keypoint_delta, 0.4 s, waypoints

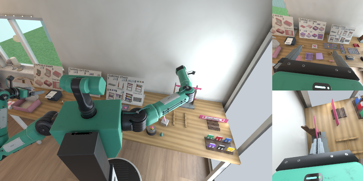R 513 842 1037, 55 82 -13, -24 1 -97, 3. L -714 608 726, 26 53 81, 95 0 -31, 110. Base. Camera 1096, -1 65 76, 100 2 0

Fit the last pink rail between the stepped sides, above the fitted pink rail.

R493531523499500497501500506 L501500500 B500500500
